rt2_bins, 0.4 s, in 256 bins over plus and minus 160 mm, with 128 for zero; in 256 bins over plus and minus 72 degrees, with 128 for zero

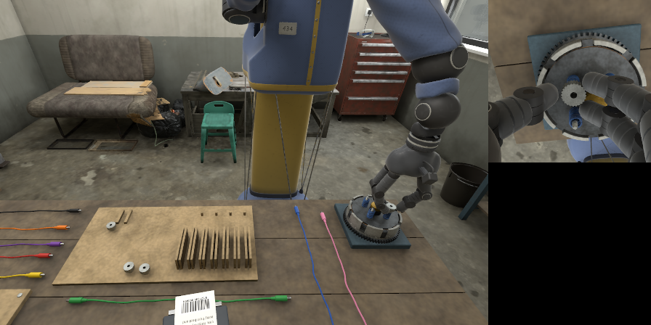R 731 200 114, 1 0 -100, -14 -99 0, 21, tips 0 -23 177, 15 22 178, -15 21 178. Base. Camera 1229 -190 579, -82 -1 -57, -2 100 1

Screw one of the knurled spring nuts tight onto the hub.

0 126 127 128 128 128 206 219 128 128 128 128 128 128 128 128 128 128 128 128
